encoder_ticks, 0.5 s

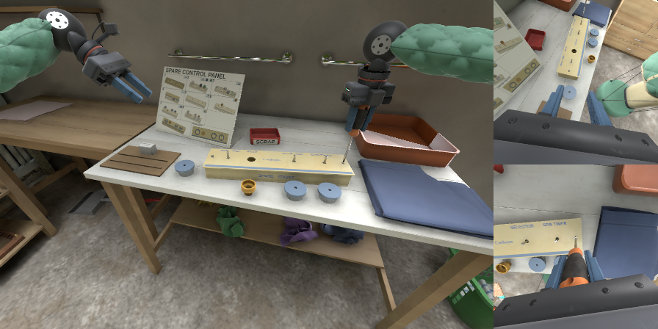R joints 114 54 -100 111 106 -95 -132, 705 -269 189, 0 0 -100, 14 -99 0, 33. L joints 92 70 -69 106 131 -82 -48, 687 341 272, 0 -71 -71, -100 -1 0, 44. Torso joints 444. Base. Camera 147 8 440, 81 6 -59, 8 -100 0
3351,2665,913,3306,3258,973,542,33,3094,2844,1264,3252,3544,1118,1501,44,444,0,0,2048

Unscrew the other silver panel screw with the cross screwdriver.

3375,2661,890,3304,3271,980,815,0,3095,2844,1265,3253,3544,1118,1501,44,444,0,0,2048
